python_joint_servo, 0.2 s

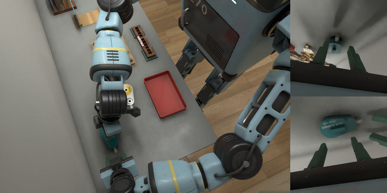R joints 87 -10 -94 53 65 -76 75, 541 85 96, 26 -4 -96, 14 99 0, 58. L joints 68 27 -61 51 100 -77 -88, 559 183 58, -9 -63 -77, 99 -14 0, 45. Torso joints 507. Base. Camera 530 330 856, -21 -34 -92, -85 53 0
right.servo_j([1.516, -0.172, -1.645, 0.923, 1.141, -1.331, 1.312])
right.gripper.move(0.058)
left.servo_j([1.190, 0.479, -1.061, 0.882, 1.750, -1.350, -1.533])
left.gripper.move(0.045)
torso.move(0.507)
base.move(0.000, 0.000, 0.000)

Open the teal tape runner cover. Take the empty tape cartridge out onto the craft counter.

right.servo_j([1.483, -0.191, -1.655, 0.878, 1.122, -1.301, 1.299])
left.servo_j([1.171, 0.464, -1.063, 0.878, 1.738, -1.327, -1.537])
left.gripper.move(0.032)
